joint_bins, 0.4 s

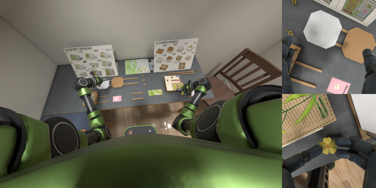R joints 41 5 93 41 -108 79, 432 -432 33, 5 -1 -100, -36 -93 0, 21, tips 0 -20 129, 12 18 130, -12 18 130. L joints 21 0 111 45 -85 85, 558 309 132, 47 9 -88, 33 -94 8, 126, tips 0 75 145, 12 -74 147, -12 -74 147. Torso joints 668. Base. Camera 93 -5 851, 41 -3 -91, -9 -100 0

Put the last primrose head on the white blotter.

138 117 146 133 163 153 12 128 128 128 128 128 128 128 128 128 128 128 128 128 128 128 255 128 128 128 128 128 128 128 128 128 128 128 128 128
